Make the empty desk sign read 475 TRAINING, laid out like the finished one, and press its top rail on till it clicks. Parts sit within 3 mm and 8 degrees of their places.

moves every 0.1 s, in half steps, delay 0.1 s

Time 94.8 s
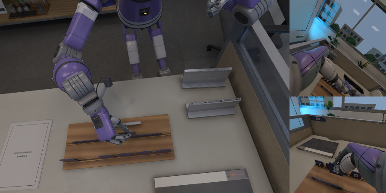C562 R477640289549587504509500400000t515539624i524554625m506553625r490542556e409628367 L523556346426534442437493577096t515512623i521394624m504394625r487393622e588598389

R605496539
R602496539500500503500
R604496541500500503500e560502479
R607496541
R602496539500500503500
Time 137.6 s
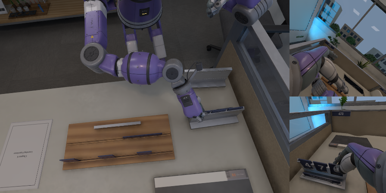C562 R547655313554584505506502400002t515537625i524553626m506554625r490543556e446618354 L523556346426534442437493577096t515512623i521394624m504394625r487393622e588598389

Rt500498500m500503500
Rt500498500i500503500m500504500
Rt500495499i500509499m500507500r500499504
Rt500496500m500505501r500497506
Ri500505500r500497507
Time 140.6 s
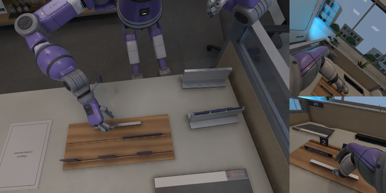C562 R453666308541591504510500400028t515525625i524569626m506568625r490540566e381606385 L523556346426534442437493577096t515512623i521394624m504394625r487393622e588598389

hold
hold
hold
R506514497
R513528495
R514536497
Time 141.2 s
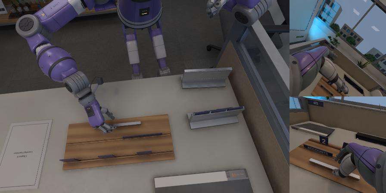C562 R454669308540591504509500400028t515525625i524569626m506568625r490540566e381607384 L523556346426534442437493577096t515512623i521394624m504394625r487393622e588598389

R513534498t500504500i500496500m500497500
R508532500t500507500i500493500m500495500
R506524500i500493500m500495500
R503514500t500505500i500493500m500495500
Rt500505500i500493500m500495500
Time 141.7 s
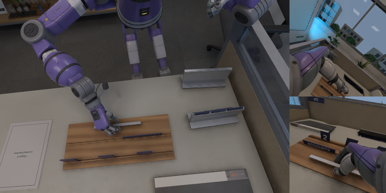C562 R456676308541591504510500400017t515531625i524563626m506564625r490540566e384611382 L523556346426534442437493577096t515512623i521394624m504394625r487393622e588598389

Rt500505500i500493499m500495500
Rt501500500i500498499m500495500
Rm500495500
Rt500505499i499497499m500499500
Rt500510497i499495499m500499499r500500498
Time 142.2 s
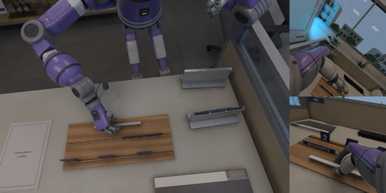C562 R457676307541591503509500400011t515532625i524558626m506557626r490540566e384612382 L523556346426534442437493577096t515512623i521394624m504394625r487393622e588598389

Rt500511497r500500497
R499498501m500498499r500500497
R500476500t501508498r500500497
R500446500t501507498r500500497
R500414500t502506499r500501498
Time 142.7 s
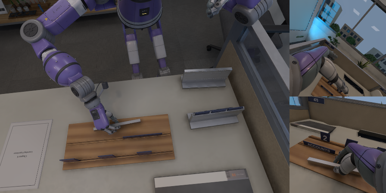C562 R457673307540591504509500400009t514534625i524557626m506559626r490540562e384611382 L523556346426534442437493577096t515512623i521394624m504394625r487393622e588598389

R500396500
R507388501t502507498e493460499
R520392502t502508498r500501499
R554420503
R587452506
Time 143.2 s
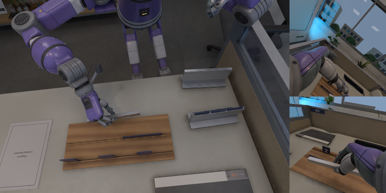C562 R458649308540591503509500400009t514534625i524557626m506559626r490541560e382603383 L523556346426534442437493577096t515512623i521394624m504394625r487393622e588598388

R609482508r500500499
R612494508499498501500e567510436
R616500509e575508436
R615500508e580508440
R612502508e585510445
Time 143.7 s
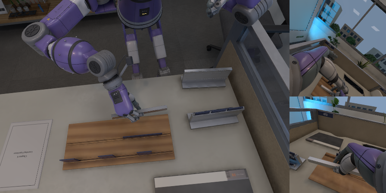C562 R488643310540592504510500401009t514534625i524557626m506559626r490542559e396604368 L523556346426534442437493577096t515512623i521394624m504394625r487393622e588598388

R615502511
R614500509
R614500509499500501500
R616500509e605500466
R614500509e605496474
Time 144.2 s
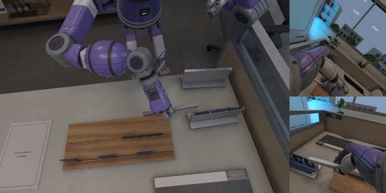C562 R517643312539592504510500401009t514534625i524557626m506559626r490542559e420607355 L523556346426534442437493577096t515512623i521394624m504394625r487393622e588598389

R614498509500500500500e610494481
R614498509
R614500509
R614502509
R608504507499500501500m500496498e608492515
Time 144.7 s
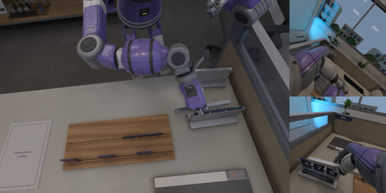C562 R547643314539592504510500401009t514534625i524557626m506559626r490542559e449606351 L523556346426534442437493577096t515512623i521394624m504394625r487393622e588598388

R599510507e600492521
R567524504
R531536501
R507528498499500499500
hold
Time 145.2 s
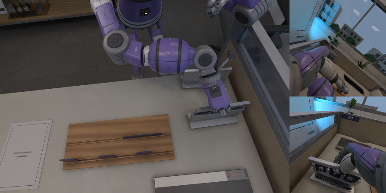C562 R565649316538593504510500401009t515534625i524557626m507558625r490542559e470607356 L523556346426534442437493577096t515512623i521394624m504394625r487393622e588598388

hold
hold
R500500500
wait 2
R497502500500502497500
R496502499501506496500
R497502497
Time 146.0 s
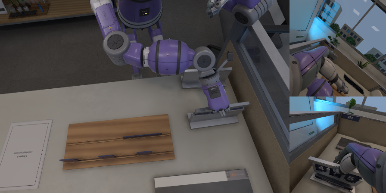C562 R565650315539592503510499400009t515534625i524557626m507558625r490542559e470608356 L523556346426534442437493577096t515512623i521394624m504394625r487393622e588598388

R499502499499502501500
R501504499499502504500e507488501
R503504500499502507500e511482502
R503502500499500507500
R501504501499500507500e511486502
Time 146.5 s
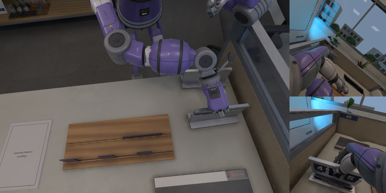C562 R565651315537593502507499400009t515534625i524557626m507558625r490542559e471607356 L523556346426534442437493577096t515512623i521394624m504394625r487393622e588598389

Re508484500
R500500500500500503500
hold
hold
R496504499501500493500
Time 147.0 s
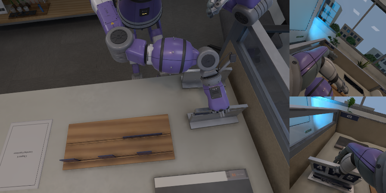C562 R565651315534594502507499400009t515534625i524557626m507558625r490542559e472604356 L523556346426534442437493577096t515512623i521394624m504394625r487393622e588598389

R490510499502500486500
R487512499504500487500
R493508499502498491500
R499506499500498494500
R500504500
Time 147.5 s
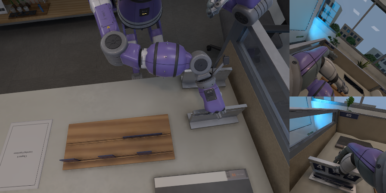C562 R563653315542591504508500400009t515534625i524557626m507558625r490542559e467608355 L523556346426534442437493577096t515512623i521394624m504394625r487393622e588598389

hold
R500502500501502499500
hold
hold
hold
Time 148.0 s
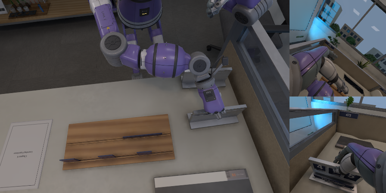C562 R563654315543590504507500400009t515534625i524557626m507558625r490542559e467609355 L523556346426534442437493577096t515512623i521394624m504394625r487393622e588598389

R497500500t501504499i500498499m500499499
R497498500t499500500i500499500m500499500
R497496500t500499500i500501500m500501500
R497494500t500498500i500502500m500502500
Rt500498500i500503500m500503500
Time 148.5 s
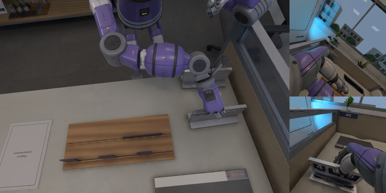C562 R563653315543590504507500400012t515532625i525558626m507559625r490542559e466609355 L523556346426534442437493577096t515512623i521394624m504394625r487393622e588598389

Rt500497500i500503500m500503500
Rt500497500i499506500m500504500r500499503
Rt500498499i499504499r500499505
Rt500500499r500499505
Rr500500504
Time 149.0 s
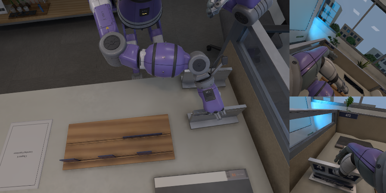C562 R563653315543590504507500400021t515529625i524564625m507564625r490541563e466608355 L523556346426534442437493577096t515512623i521394624m504394625r487393622e588598389

R503498500500498503500m499500500r500500502
R503494500499496507500
R504490501498496511500r500500501
R504488501498496514500
R506488503498496514500
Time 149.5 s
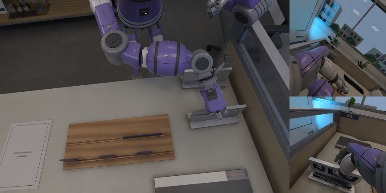C562 R563652315537593504510500400020t515529624i524564625m506565625r490540566e468607355 L523556346426534442437493577096t515512623i521394624m504394625r487393622e588598389

R504490501498496514500
R504492504498496514500
R503494506498498514500
R502496507498498514500
R502498507499500516500
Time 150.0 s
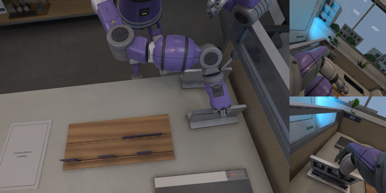C562 R564650316525597503513500401020t515529624i524564625m506565625r490541566e474603357 L523556346426534442437493577096t515512623i521394624m504394625r487393622e588598389

R503500508498500517500
R503500508496500516500
R502502510498500514500
R500502508498500514500
R502504510499500513500
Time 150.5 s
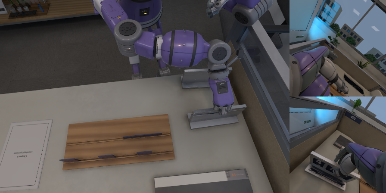C562 R564650318512599501513500401021t515529624i524564625m506566626r490541566e480600359 L523556346426534442437493577096t515512623i521394624m504394625r487393622e588598389

R500508508499500510500
R502514507499500507500m500496499
R500522506
R500528506m500494499
R500534506m500494500
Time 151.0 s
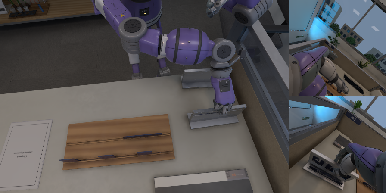C562 R564651319505600499513498401022t515529624i524564625m506567625r490541566e484600361 L523556346426534442437493577096t515512623i521394624m504394625r487393622e588598389

R500540506m500494500e500512503
R499544507m500494500
R499546510i500501501m500494501
R499546510i500502502
Ri500503502m500495502
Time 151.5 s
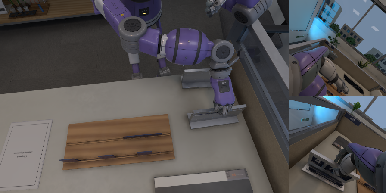C562 R564651318507600496513495401019t515529624i524562624m506565624r490541566e484600361 L523556346426534442437494577096t515512623i521394624m504394625r487393622e588598389

hold
Rm500496503
Ri500504502
Ri500505502m500496504
R499538513
R499522513
R499508507511500500500i500505501
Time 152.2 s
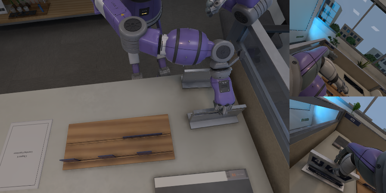C562 R564651318506600496513495401020t515529624i523563626m507565624r490541566e484599361 L523556346426534442437494577096t515512623i521394624m504394625r487393622e588598389

R501502496510500495500i500500499
R501504487508500491500i500498499
R501510484505500488500i500497499m499497500
R501516487504500487500m499500500
R498522493504500487500m500503500
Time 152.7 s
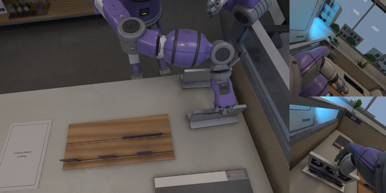C562 R564650316510599501513499401018t515529624i524565626m506559626r490541566e482600360 L523556346426534442437493577096t515512623i521394624m504394625r487393622e588598389

R499528499504500487500t500504500i500494500m501495500
R497534500504500490500t500505500m501498502
R500528500502500491500i500494499m500502500
R499510501t501500500i500494500
R499504501500500497500t500499500i500495500
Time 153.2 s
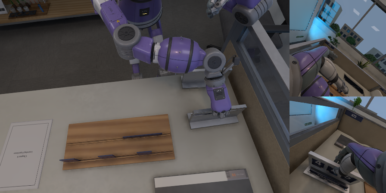C562 R564655315519598502513500401011t515532625i524559625m507557626r490541566e478604359 L523556346426534442437493577096t515512623i521394624m504394625r487393622e588598389

Rt500503499i500500499m500497499
R500500500t500506499i499499499r500500498
R500498500i499499499m500497500r500500497
R500496500r500500497
R500494500m500497499r500500497
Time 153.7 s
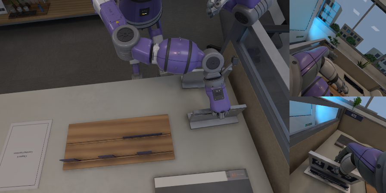C562 R564656315520598502513500401010t515533624i524558626m506558625r490541564e477605358 L523556346426534442437493577096t515512623i521394624m504394625r487393622e588598389

hold
Rr500501498
hold
hold
R500502500
R500504500t500503499
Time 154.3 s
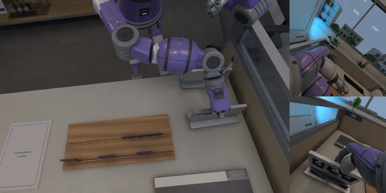C562 R564655315520598502513500401010t515533625i523558626m507558626r490542561e477604358 L523556346426534442437493577096t515512623i521394624m504394625r487393622e588598389

Rt500501500i500499500m500499500
R499502499t500499500i500501500m500501500
R500500500t500499500i500502500m500502500
R500498500t500498500i500502500m500502500
Rt500498500i500503500m500503500
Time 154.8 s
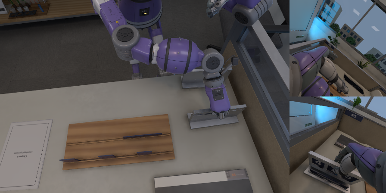C562 R564656315520598502513500401013t515531625i524560626m507559626r490542561e477605358 L523556346426534442437493577096t515512623i521394624m504394625r487393622e588598389

Rt500497500i500505500m500505500r500500501
Rt500498500i500504500r500499503
Rt500499500r500499504
R500498500
R500484500500500494500t500501500r500500502
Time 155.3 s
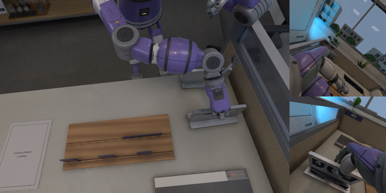C562 R564655315520598502513500401021t515529625i524564626m507564626r490541564e477604358 L523556346426534442437493577096t515512623i521394624m504394625r487393622e588598389

R499472501501500490500e480486490
R497472506501500496500r500500501
R498482509502500504500
R502492510499500510500
R503498508499500513500
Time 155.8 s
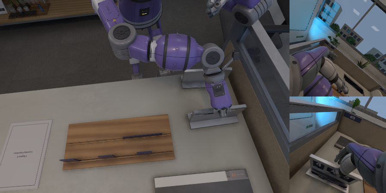C562 R564650316522597503513500401020t515530625i524565626m507565626r490541566e475602357 L523556346426534442437493577096t515512623i521394624m504394625r487393622e588598389

R502500510498500514500
R502500510498500514500
R500500508498500514500
R502502510498500514500
R502508507498500511500
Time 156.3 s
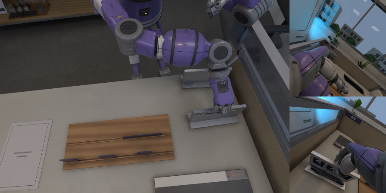C562 R564650318510599501513500401021t515530625i524565626m507566626r490541566e481600360 L523556346426534442437493577096t515512623i521394624m504394625r487393622e588598389

R502514507499500507500m499497499
R502522504502500504500m499495499
R499530504m499495499
R499538504m499495499
R499544507m500495500
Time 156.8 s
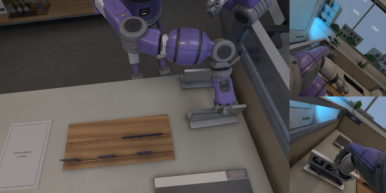C562 R564651318506600498513498401021t515530625i524564625m506566624r490541566e484600361 L523556346426534442437493577096t515512623i521394624m504394625r487393622e588598389

R498552509m500495501
R498556509
R498558511
R503504497500500500500t500499500i500504502m500497503
hold
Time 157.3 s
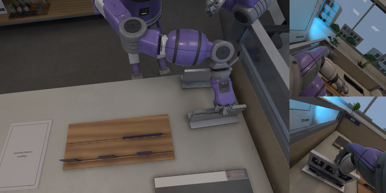C562 R564652318507600496513495401019t515530625i523562624m506564623r490541566e484601361 L523556346426534442437494577096t515512623i521394624m504394625r487393622e588598389

Rm500498503
Ri500500499m500501500
hold
R500498500
R493488493503500497500t500498500i500502500m499502499
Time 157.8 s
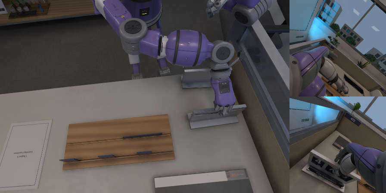C562 R564652317506600496513495401022t515529625i523566625m506565626r490541566e484601361 L523556346426534442437493577096t515512623i521394624m504394625r487393622e588598389

R484476488503500494500m499502499
R467480486504500487500m500502499
R453494489506500481500
R444502490509500476500e405512464
R446502491509500476500
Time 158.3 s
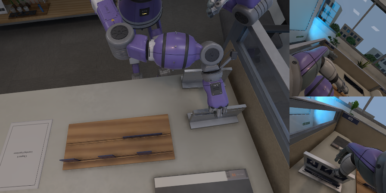C562 R557649315517599500513497401025t514527625i524568625m506567625r490541566e474601356 L523556346426534442437493577096t515512623i521394624m504394625r487393622e588598389

R447506492508500477500
R454512493508500480500t501504500i500498500m500498500
R470522494505500486500t501507500i500495500m500496500
R486528498m500496500
R497520500t500506500i500495500m500496500
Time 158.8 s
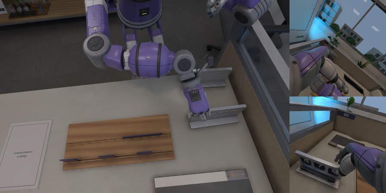C562 R547652313534594505512501401018t515532625i524564625m506564625r490541566e454606352 L523556346426534442437493577096t515512623i521394624m504394625r487393622e588598389

R500508500t500505500i500495500m500496500
Rt500505499i500495500m500496500
R500502500t500501499i500499500m500495500
Rt500505498i500498499m500499499
Rt500510497i499496498m500498498r500500498
